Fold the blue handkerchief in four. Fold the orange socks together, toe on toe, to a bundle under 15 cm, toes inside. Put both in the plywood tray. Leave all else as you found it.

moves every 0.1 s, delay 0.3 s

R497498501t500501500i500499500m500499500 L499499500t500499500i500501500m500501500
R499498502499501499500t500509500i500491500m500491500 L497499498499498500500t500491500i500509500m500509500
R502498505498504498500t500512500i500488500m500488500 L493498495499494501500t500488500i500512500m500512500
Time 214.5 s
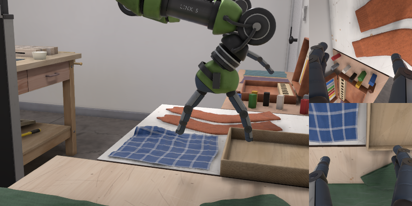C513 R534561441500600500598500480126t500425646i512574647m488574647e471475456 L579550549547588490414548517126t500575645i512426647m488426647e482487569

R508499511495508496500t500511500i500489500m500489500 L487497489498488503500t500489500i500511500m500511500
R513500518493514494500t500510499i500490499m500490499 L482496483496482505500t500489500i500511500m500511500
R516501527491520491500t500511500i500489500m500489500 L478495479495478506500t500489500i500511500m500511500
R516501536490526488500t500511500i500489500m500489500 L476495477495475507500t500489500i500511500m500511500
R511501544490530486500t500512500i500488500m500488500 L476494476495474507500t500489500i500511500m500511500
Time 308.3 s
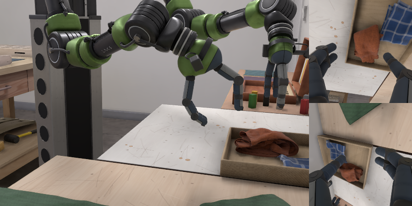C513 R535548435539592489408539507061t500460645i512539646m488538647e442523506 L580550483500600500489500401097t500557646i512443647m488443647e528507568

R538507543502489512500 L521496560
R538508543502489513500 L518497552
R538508543502489512500 L513498541
R536510541501490512500 L508498527
R534513538501491510500
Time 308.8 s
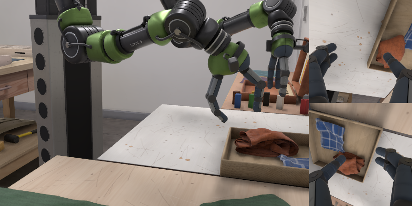C513 R550552451524597497403524494061t500460645i512539646m488539647e453519505 L590548508500600499489499401097t500557646i512443647m488443647e529515582

R528519532501493507500
R522525525501496504500
R515527518
R510525513
R506522508
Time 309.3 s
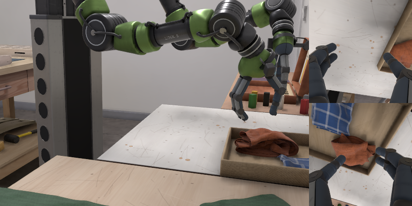C513 R565557467508600501402508481062t500460645i512539646m488539647e468510505 L594548520500600500489500401097t500557646i512443647m488443647e529517587

R503518504
R500516501
R499515501
R498514500
R499513500
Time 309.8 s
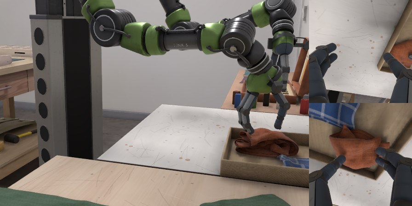C513 R570567473506600502402507479062t500460645i512539646m488539647e472508507 L594548520500600500489500401097t500557646i512443647m488443647e529517587

R498511500
hold
hold
hold
hold
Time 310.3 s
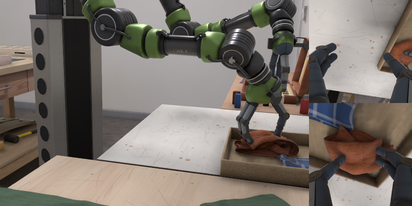C513 R570574473507600502402507480062t500460645i512539646m488539647e472507506 L594548520500600500489500401097t500557646i512443647m488443647e529517587

R499499501
hold
L499499500
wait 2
R498501500t500505500i500495500m500495500
R496502500
R495504499t500505500i500495500m500495500
R495504499t500505500i500495500m500495500
R495504499t500505500i500495500m500495500
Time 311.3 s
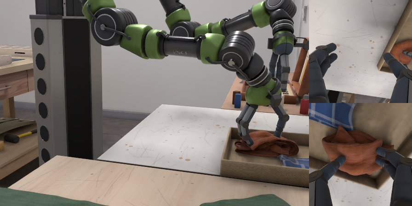C513 R570574473507600502402507480060t500461645i512538646m488538647e472507506 L594548520500600500489500401097t500557646i512443647m488443647e529517587

R495504500t500505500i500495500m500495500
R495503500t500505500i500495500m500495500
R495502500t500505500i500495500m500495500
R494502500t500505500i500495500m500495500
R494502500t500505500i500495500m500495500
